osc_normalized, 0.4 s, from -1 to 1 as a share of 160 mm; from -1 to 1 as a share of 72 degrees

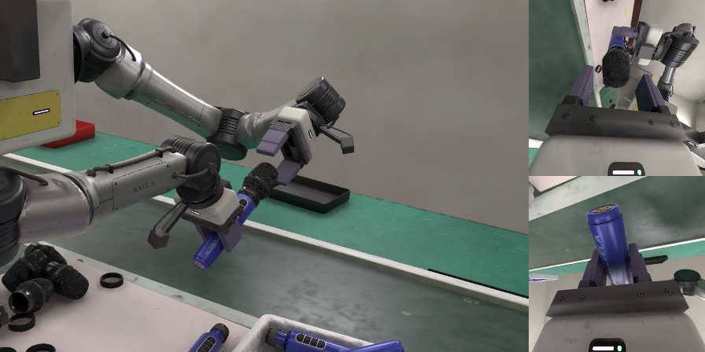R 471 87 134, 6 50 -87, -99 12 0, 36. L 489 229 230, -10 -83 -55, -12 -54 84, 67. Camera 985 -750 581, -44 84 -32, 87 48 7

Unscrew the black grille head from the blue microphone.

[0.000, 0.001, 0.000, 0.000, 0.000, 0.000, 1.00, -0.030, -0.202, -0.130, -0.014, -0.143, -0.089, -0.40]
